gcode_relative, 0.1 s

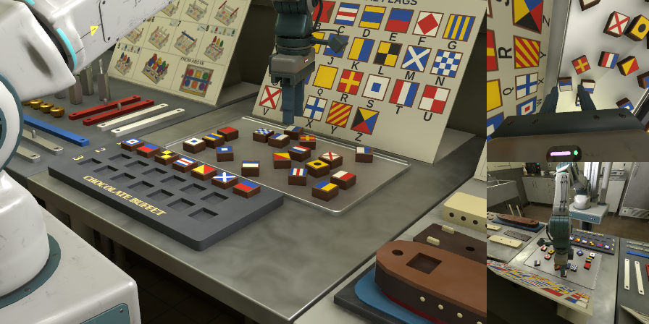R 716 184 54, 0 0 -100, -93 -38 0, 38. Camera -62 -542 423, 61 68 -41, 74 -67 -2

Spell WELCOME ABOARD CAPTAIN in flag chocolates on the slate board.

G91 G1 X-0.4 Y0.1 Z-1.6
